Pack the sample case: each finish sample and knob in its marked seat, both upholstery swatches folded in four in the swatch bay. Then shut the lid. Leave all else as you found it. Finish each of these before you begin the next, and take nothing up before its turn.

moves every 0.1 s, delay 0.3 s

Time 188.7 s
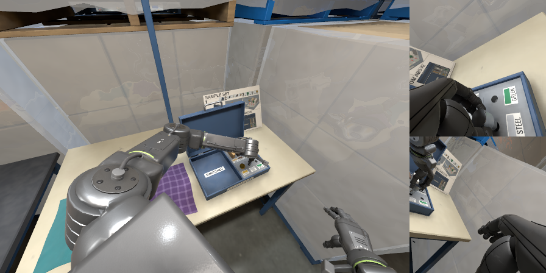C544 R592624275518592535537461584080t513490603i518589604m503590605r489590602l476588586e575619170 L561651357500600500442500418019t513478605i520445605m505446605r492464547l482465543e473589337 E543544

L499506499t500488497
L500506499
L500506499
L500506499
L499505499
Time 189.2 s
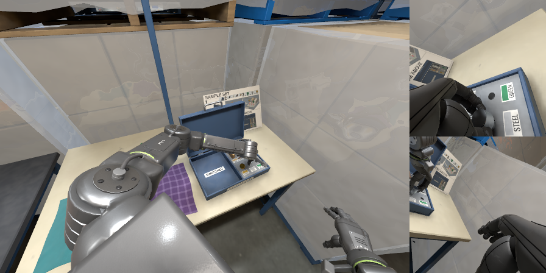C544 R592624275518592535537461584080t513490603i518589604m503590605r489590602l476588586e575619169 L561654357500600499442499418019t513478604i520445605m505446605r492464547l482465543e473590336 E543544

L499503499
hold
hold
Lt500489497i500505499m500505498
Lt500496499i500502499m500502499
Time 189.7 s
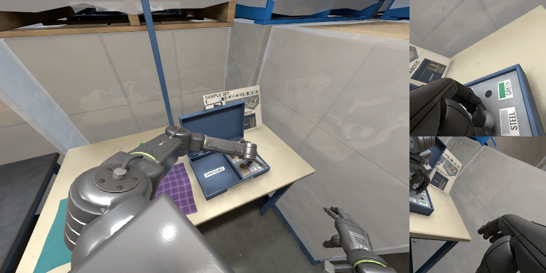C544 R592624275518592535537461584080t513490603i518589604m503590605r489590602l476588586e575619169 L561657357500600499442499418019t512478604i520445605m505446605r492464547l482465543e474592336 E543544

Lt500501500i500499500m500499500
Lt500501500m500499500
Lt500502500i499498500m500498500
Lt500502500i500498500m500498500
Lt500504500i500495500m500495500
Lt501505500i500494500m500493500r500501501l500501501
Lm500494500r500502505l500502505
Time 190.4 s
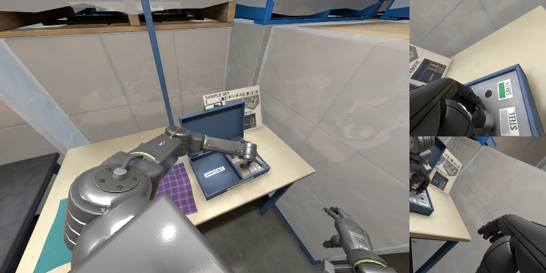C544 R592624275518592535537461584080t513490603i518589604m503590605r489590602l476588586e575619170 L561657357500600499442499418024t512480605i519443605m505444605r492464547l482465543e474592336 E543544

Lr500501504l500501504
Lr500501506l501502503
L497489499l501501502
L493477499r500501504l501501502
L478471497
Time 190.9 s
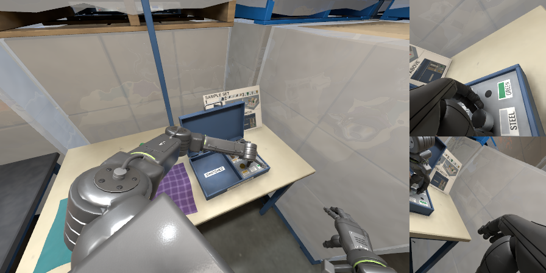C544 R592624275518592535537461584080t513490603i518589604m503590605r489590602l476588586e575619170 L561657357500600499442499418035t513485605i519437605m505437605r492465551l482467546e474592336 E543544

L460473496l500500501
L444481494l500500501e446482507
L435488493
L432494493
L431496493l500499501
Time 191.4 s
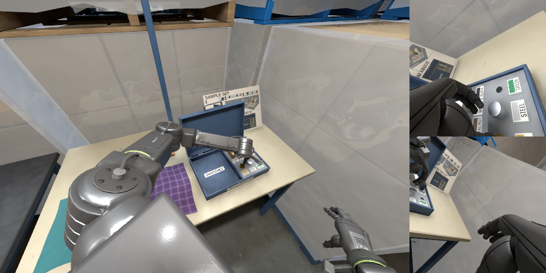C544 R592624275517592535537461584080t513490603i518589604m503590605r489590602l476588586e575619170 L552648356500600500442500418036t513485605i519437605m505436605r492467555l482468549e466588338 E543544

L431497493
L431497492
L431497492
L431497492
L431497493
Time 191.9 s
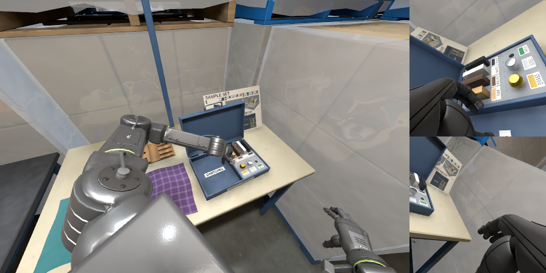C544 R593624275518592535537461584080t513490603i518589604m503590605r489590602l476588586e575619169 L524645354500600500442500418036t513485605i519437605m505436605r492467555l482467550e440580337 E543544

L431497493
L431497494
L432497495
L432497499
L433498504e476463470
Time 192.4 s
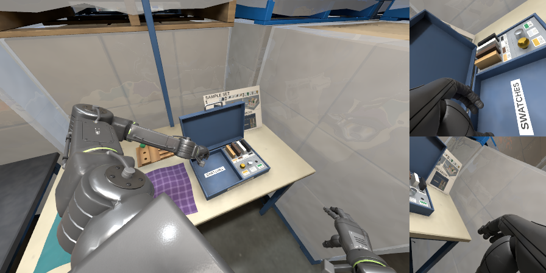C544 R593624275518592535537461584080t513490603i518589604m503590605r489590602l476588586e576619170 L494644352500600500442500418036t513485605i519437605m505436605r492467555l482467550e417565328 E543544

L434500513
L437502522
L439503528
L441503532
L442503534
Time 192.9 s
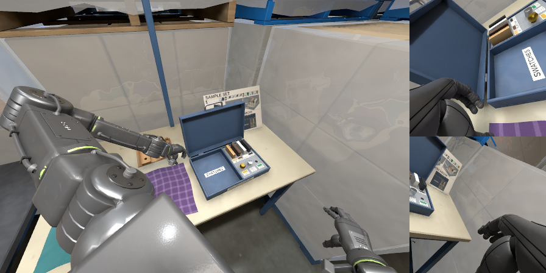C544 R593624276518592535537461584080t513490603i518589604m503590605r489590602l476588586e576619170 L465644354500600500442500419036t513485605i519437605m505436605r492467555l482467550e404547316 E543544

L442503535501500500500
L443503535
L443503535
L443503535
L443503535
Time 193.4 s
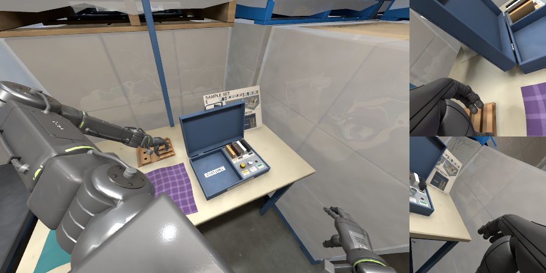C544 R593624275518592535537461584080t513490603i518589604m503590605r489590602l476588586e576619170 L440646369501600499442500419036t513485605i519437605m505436605r492467555l482467550e402543312 E543544

L443505535
L444507534
L453510529
L464512523
L479509514
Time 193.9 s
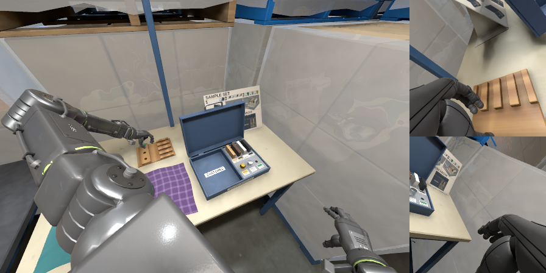C544 R593624275518592535537461584080t513490603i518589604m503590605r489590602l476588586e576619170 L415648385501600499442500419036t513485605i519437605m505436605r492467555l482467550e404550316 E543544

L490505507
hold
hold
hold
hold
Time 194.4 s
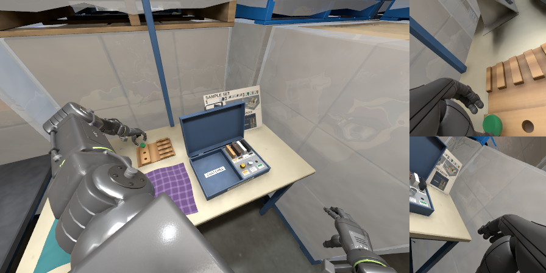C544 R593624275518592535537461584080t513490603i518589604m503590605r489590602l476588586e576619169 L403652393501600499442500419036t513485605i519437605m505436605r492467555l482467550e411562323 E543544

hold
hold
L501499498
hold
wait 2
L501505498t500504500i500495501m500495500
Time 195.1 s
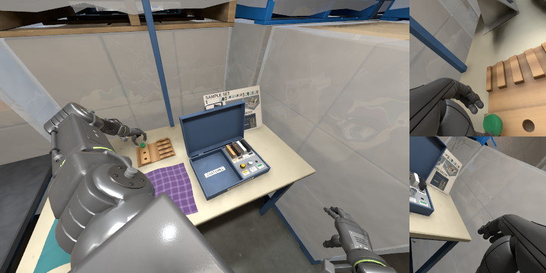C544 R593624275518592535537461584080t513490603i518589604m503590605r489590602l476588586e576619170 L403652393500600500442500419036t513485605i519437605m505436605r492467555l482467550e411562323 E543544

L501511498t500505500
L501514498i500496500
L500513499
L500512499
L500510499
L501507498
